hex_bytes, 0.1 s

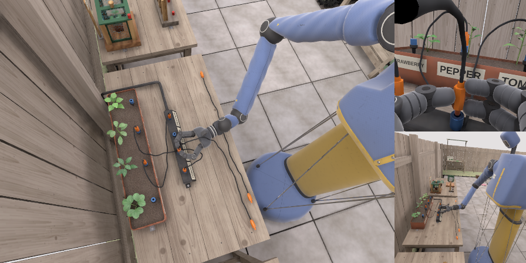R -40 1083 336, -86 7 -50, -51 -5 86, 9, tips 0 -17 158, 15 15 159, -15 14 160. Base. Camera 1170, 5 93 37, 100 -5 0

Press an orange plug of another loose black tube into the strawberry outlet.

7E4809800800800800FFF800800800800800800800800800800800800
